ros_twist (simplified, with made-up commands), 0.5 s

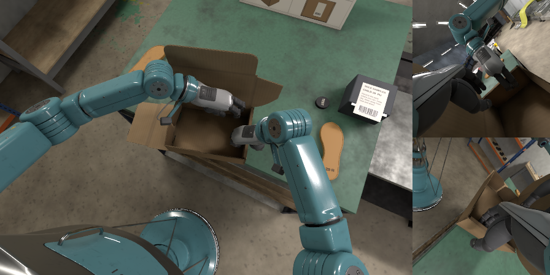R 516 -139 64, 11 -20 -97, -11 97 -21, 38, tips 15 23 124, 21 81 125, 4 71 125. L 558 -52 135, 20 -28 -94, -27 90 -33, 25, tips 15 -27 124, 21 -66 125, 4 -67 125. Base. Camera 309 -160 707, 26 22 -94, 45 -89 -8

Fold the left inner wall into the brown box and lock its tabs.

right_twist: {linear: {x: 0.005, y: 0.028, z: 0.075}, angular: {x: 0.24, y: -0.05, z: 0.06}}
right_gripper: {position: 0.034}
right_thumb: {thumb_x: 0.000, thumb_y: 0.000, thumb_z: 0.000}
right_index: {index_x: 0.000, index_y: -0.009, index_z: 0.000}
right_middle: {middle_x: 0.000, middle_y: 0.000, middle_z: 0.000}
left_twist: {linear: {x: -0.107, y: 0.184, z: 0.076}, angular: {x: 0.21, y: -0.03, z: 0.39}}
left_gripper: {position: 0.026}
left_thumb: {thumb_x: 0.000, thumb_y: 0.000, thumb_z: 0.000}
left_index: {index_x: 0.000, index_y: 0.000, index_z: 0.000}
left_middle: {middle_x: 0.000, middle_y: 0.000, middle_z: 0.000}
cmd_vel: {linear: {x: 0.000, y: 0.000}, angular: {z: 0.000}}
